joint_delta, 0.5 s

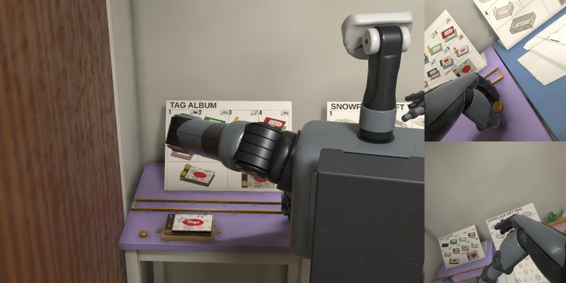R joints 17 45 8 127 -111 69 -113, 490 -92 1213, 12 86 -50, 99 -15 -1, 96, tips 17 -13 122, 29 106 123, 6 107 125, -18 107 121. L joints 54 63 -79 108 -150 64 -87, 513 181 821, 1 0 -100, -96 -28 -1, 36, tips 17 -21 124, 26 -73 125, 6 -73 125, -13 -40 66. Torso joints 701. Base. Camera -1015 39 1787, 88 23 -42, 25 -97 -1

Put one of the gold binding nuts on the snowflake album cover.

R501500499499500500500500 L495493497492492496504501t500500500i500502500m500502500r500500501 B500500500
